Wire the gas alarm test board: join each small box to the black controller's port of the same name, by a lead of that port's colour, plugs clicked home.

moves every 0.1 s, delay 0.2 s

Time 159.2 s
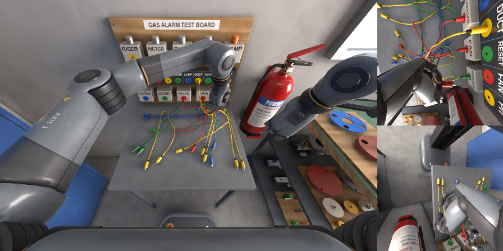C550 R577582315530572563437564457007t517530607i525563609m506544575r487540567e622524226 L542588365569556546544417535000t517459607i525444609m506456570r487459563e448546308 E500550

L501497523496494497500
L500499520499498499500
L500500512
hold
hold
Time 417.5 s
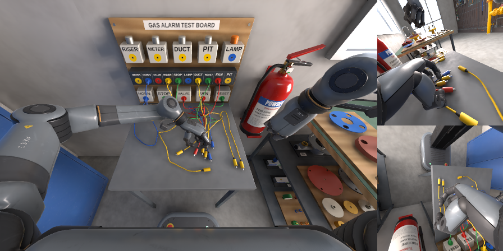C550 R577582315530572563437564457006t517530608i525563609m506544575r487540567e622524227 L510623318514593467403519512015t517475608i526432609m506456574r487459567e408562297 E500550

L496510494500504500500
L498510497
L499508499
L500506500
L500504500
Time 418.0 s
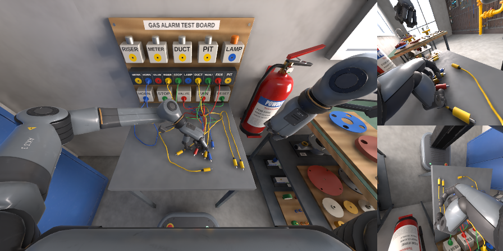C550 R577582315530572563437564457006t517530608i525563609m506544575r487540567e622524227 L508627315512593466404519519015t517475608i526432609m506456574r487459567e409564297 E500550

L500502500t500501500
Lt500497500i500503500
Lt500495500i499505500
hold
L500501499i500505500
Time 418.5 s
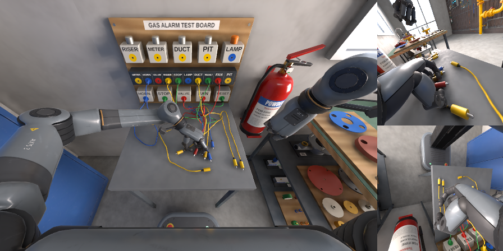C550 R577582315530572563437564457006t517530608i525563609m506544575r487540567e622524227 L508628315512593466404519519013t517474608i526433609m506456574r487459567e409565297 E500550

Li500505500
Li500505500
Lt500498500i500505500
Lt500497500i500505500
Lt500496500i500505500
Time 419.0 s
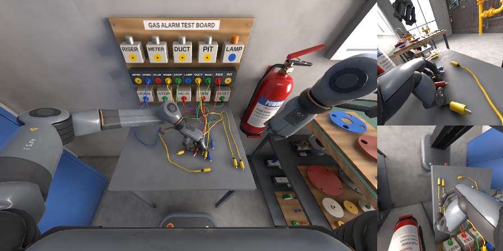C550 R577582315530572563437564457006t517530608i525563609m506544575r487540567e622524227 L508628315512593466404519519006t517471608i525441609m506456574r487459567e409565297 E500550

Lt500496500i500505500
Lt500500499i500501499
Lt501493497i500507496m500500499r500500498
Lt501487494i499513492m500500497r500500497
Lt502483492i499516490
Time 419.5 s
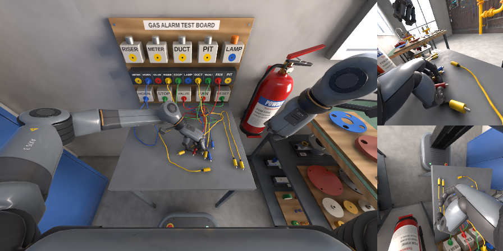C550 R577582315530572563437564457006t517530608i525563609m506544575r487540567e622524227 L508628315512593466404519519002t517469608i525444610m506456574r487459567e409565297 E500550

Lm500500497r500500497
L500496500t502487494i499512492m500500497r500500497
L500493500t501491496i499509494m500500497
Lm500500497r500500497
L500498501m500500497
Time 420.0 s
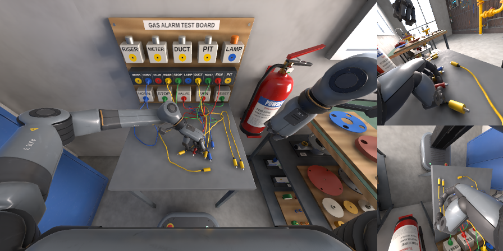C550 R577582315530572563437564457006t517530608i525563609m506544575r487540567e622524227 L508627315512593466404519519001t516468608i525445610m506456570r487459562e408564297 E500550

Lm500500497r500500497
hold
Lm500500497r500499498
hold
L500496499
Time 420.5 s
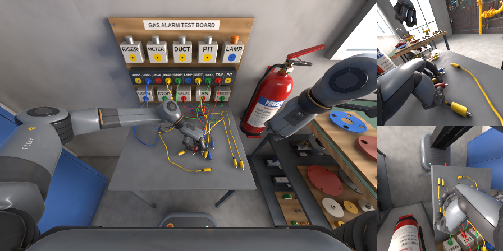C550 R577582315530572563437564457006t517530608i525563609m506544575r487540567e622524227 L508626315512593466404519519001t516468608i525445610m506456565r487459558e408564297 E500550

L499491498m500499499r500499499
L497489496
L496490493
L494492490
L492495487
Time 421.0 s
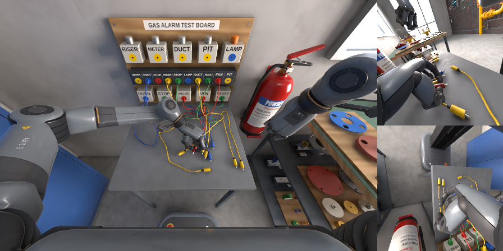C550 R577582315530572563437564457006t517530608i525563609m506544575r487540567e622524227 L507622313512593466404519519001t516468608i525445610m506455563r486458557e406561296 E500550

L491498485
L490500483
L490502484
L491504485
L493507488
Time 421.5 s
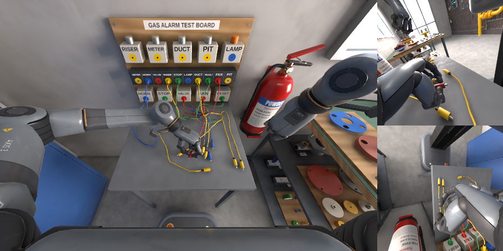C550 R577582315530572563437564457006t517530608i525563609m506544575r487540567e622524227 L502621305512593466404519519001t516468608i525445610m506455563r486458557e400559291 E500550

L495510492
L497512495
L498513497t502492497i499508495
L499509498t501496499i500504498
Lt500501500i500499500
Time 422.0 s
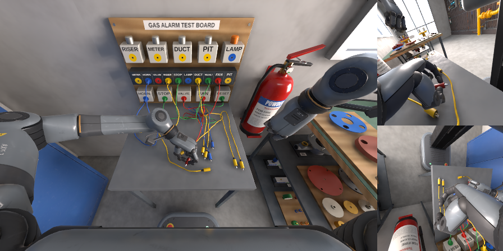C550 R577582315530572563437564457006t517530608i525563609m506544575r487540567e622524227 L500627301512593466404519519001t516468608i525445610m506455563r486458557e397562289 E500550

hold
L500500500t500502500i500498500
Lt500503500i500497500m500500501
Lt501508500i501490499m500501505r500501505
Lt501511501i501486499m500500506r500502506
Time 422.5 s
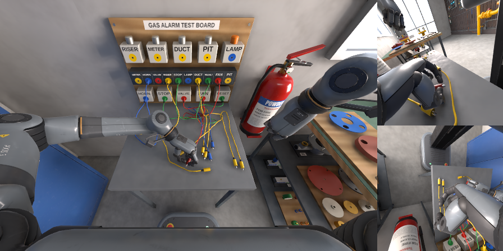C550 R577582315530572563437564457006t517530608i525563609m506544575r487540567e622524227 L500628301512593466404519519004t516470608i525443610m506455563r486458557e397562289 E500550

Li501488499m500500506r500502507
Lt501504499m500500506r500501505
Lt501500499m500501505r500500504
Lm500501504
hold
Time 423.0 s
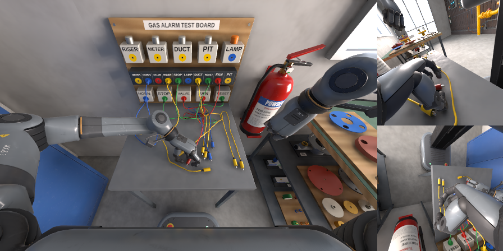C550 R577582315530572563437564457006t517530608i525563609m506544575r487540567e622524227 L500628301512593466404519519021t517479608i526429609m506456573r487460565e397562289 E500550

L500497500
L500493500t500499500i500501500
L500485500
L500476500t500494499i499506498m500500499r500500499
L500479500t500497500i500502500m500500501r500501500
L500491500t501496499i500505499m500500499r500500499
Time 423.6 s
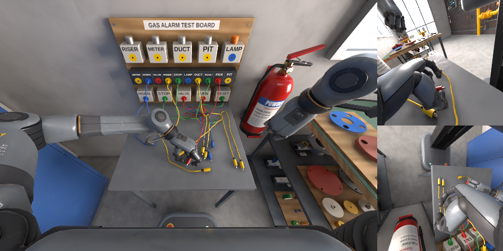C550 R577582315530572563437564457006t517530608i525563609m506544575r487540567e622524227 L500623301512593466404519519019t517478608i526430609m506456574r487459567e396559289 E500550

Lt500503501i500499501m500500501r500500501
Lt500502500
Li500500501
L501491504500498502500t500496500i500505500
L504480510501495504500
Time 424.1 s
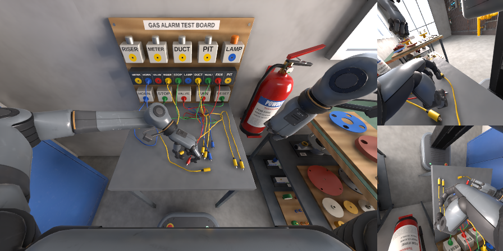C550 R577582315530572563437564457006t517530608i525563609m506544575r487540567e622524227 L500619301512593466404519519016t517477608i526432609m506456575r487460567e396557289 E500550

L507487517502492506500t500496500
L510505524502491507500t500497500
L508518521501492506500t500497500
L505522512501494504500t500501500i500501500e509501507
L502516504501497502500t500498498i500505498m500500498r500500498
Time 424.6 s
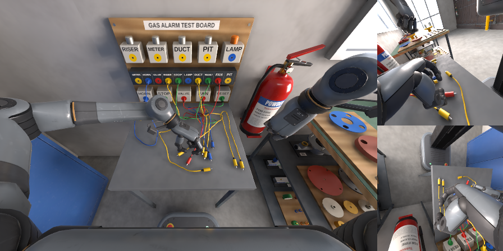C550 R577582315530572563437564457006t517530608i525563609m506544575r487540567e622524227 L503617309507595469401510508008t518472608i525437609m506456575r487460567e401553293 E500550

L500506501t500499500i500500501m500500499r500500499
Lt500497499i500502499
Lt499500501i500497501m500500501r500500501
hold
L500504497501503503500t500501501
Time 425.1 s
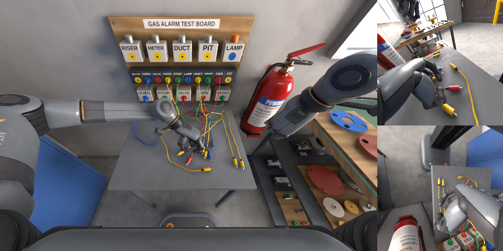C550 R577581315530572563437564457006t517530608i525563609m506544575r487540567e622524227 L504621311506595470400507504005t517469607i525440608m506456574r487460566e402552294 E500550

L499510492503508508500
L498512492504508507500
L498512496
L498511498
L499509499
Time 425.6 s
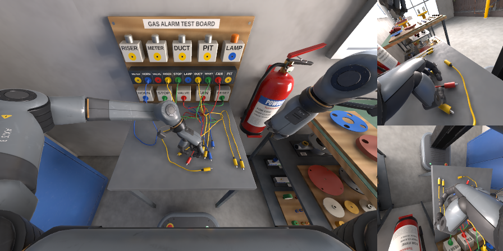C550 R577581315530572563437564457006t517530608i525563609m506544575r487540567e622524227 L503626309496596473401499512007t517470608i525437609m506456575r487460567e405551297 E500550

L500505499
L500503500
hold
hold
hold
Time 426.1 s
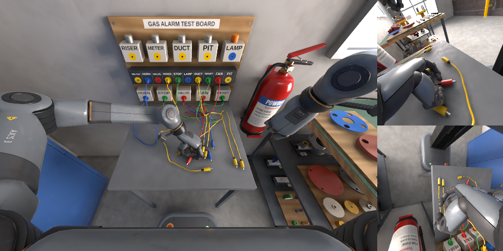C550 R577581315530572563437564457006t517530608i525563609m506544575r487540567e622524227 L503629308496596473401499512007t518470608i525437609m506456575r487460567e406553297 E500550

L500501500t500496500i500503500
Lt500494500i500505500
hold
Li500505500
Li500505500
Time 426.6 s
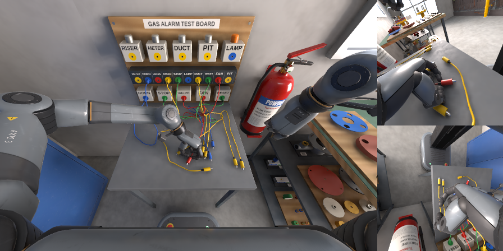C550 R577581315530572563437564457006t517530608i525563609m506544575r487540567e622524227 L503629308496596473401499512000t518465608i525442609m506456575r487460567e406553297 E500550

Lt500498500i500505500
Lt499497500i500500499
Lt500496498i499505497m500500499r500500499
Lt501490494i499511493m500500497r500500497
Lt503486492i499516490
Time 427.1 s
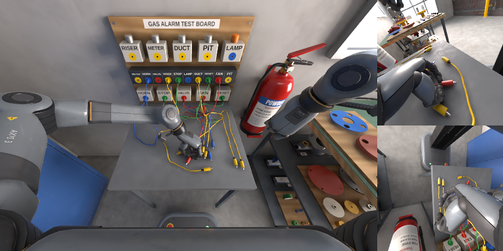C550 R577581315530572563437564457006t517530608i525563609m506544575r487540567e622524227 L503629308496596473401499512000t517463608i525444609m506456575r487460567e406553297 E500550

Lm500500497r500500497
L500496499m500500497r500500497
L499490499m500500497r500500497
L499483499m500500497r500500497
L499479499m500500497r500500497
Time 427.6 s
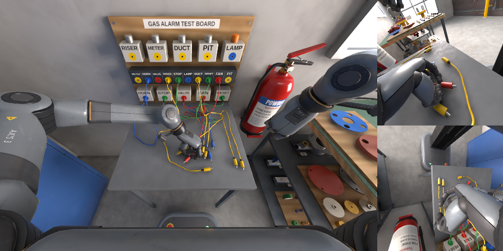C550 R577581315530572563437564457006t517530608i525563609m506544575r487540567e622524227 L502627308496596473401499512000t516461606i524447608m506456570r487460562e405552296 E500550

L499477498
L499478499m500500497r500499497
L500486499
hold
Lm500499498r500499499
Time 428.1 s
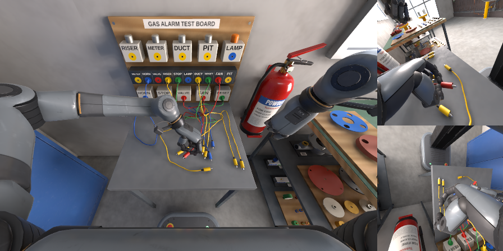C550 R577581315530572563437564457006t517530608i525563609m506544575r487540567e622524227 L502617307496596474401499512000t516461606i524447608m506456566r487459558e403546295 E500550

hold
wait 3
L499498501501501500500
L495488505505506499500
L491478511511511497500
L487476516517517496500
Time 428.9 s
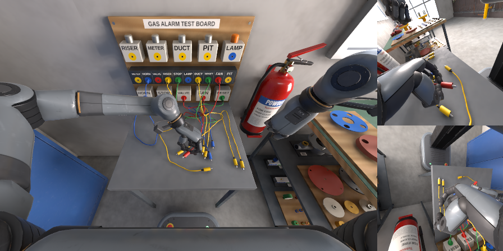C550 R577581315530572563437564457006t517530608i525563609m506544575r487540567e622524227 L502616308495597475401499514000t516461606i524447608m506455564r486458557e403545295 E500550

L483477520522523495500
L482480523524526496500
L482483523525527497500
L482484523525528497500
L481485523524529498500
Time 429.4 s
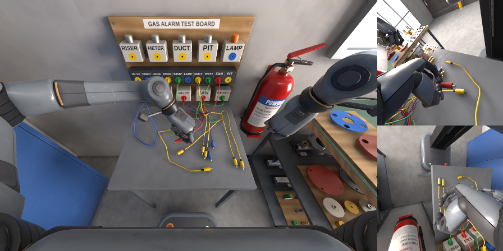C550 R577581315530572563437564457006t517530608i525563609m506544575r487540567e622524227 L494604320501599514414494550000t516461606i524447608m506455564r486458557e397540290 E500550

L481487523524529500500
L482488525524530501500
L483489526523530502500
L482489527523530502500
L481490528522530503500e495497494
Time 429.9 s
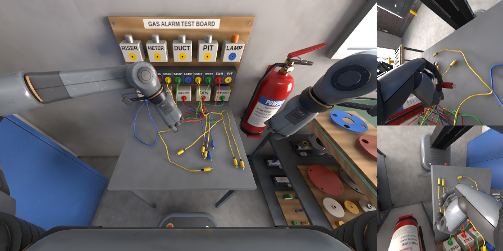C550 R577581315530572563437564457006t517530608i525563609m506544575r487540567e622524227 L484596334522582552451463579000t516461606i524447608m506455564r486458557e392538284 E500550

L481490530521531505500e495496495
L481490533521531506500e498499498
L482491535519530506500t503490496i499511494e500501500
L483491537518529506500t503493497i499508495m500500501r500500501
L484492538515525506500t503496498i500505497m500501502r500500502
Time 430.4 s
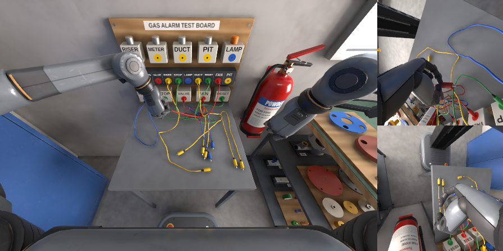C550 R577582315530572563437564457006t517530608i525563609m506544575r487540567e622524227 L475590351551561561500429571000t515461606i524448608m506455564r486458557e390539282 E500550

L486494538510516505500t503497499i500503498m500501503r500501503
L490496536505508503500m500501504r500501504
L494498530502503501500m500500504
L497499524t502497499r500501503
L498499513m500500502
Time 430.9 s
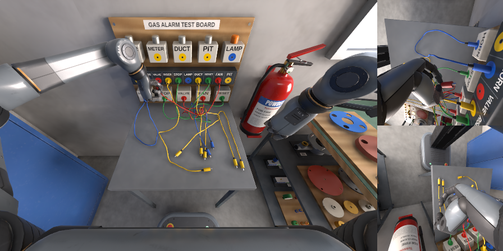C550 R577582315530572563437564457006t517530608i525563609m506544575r487540567e622524227 L468587371565555553527418551000t516462607i524448609m506456567r487459560e396541289 E500550

hold
L500500500
L500500500
hold
L500501501501502501500
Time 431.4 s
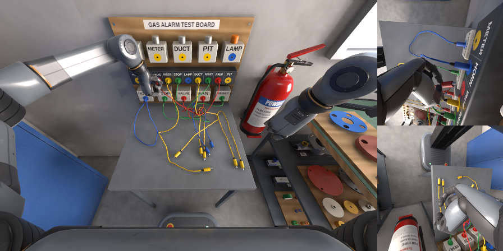C550 R577582315530572563437564457006t517530608i525563609m506544575r487540567e622524227 L468587377565554554527418551000t516462607i524448609m506456570r487460563e398541291 E500550

L501502502503506503500
L502503504504508505500
L502503504503508505500
L501502503502506503500
hold
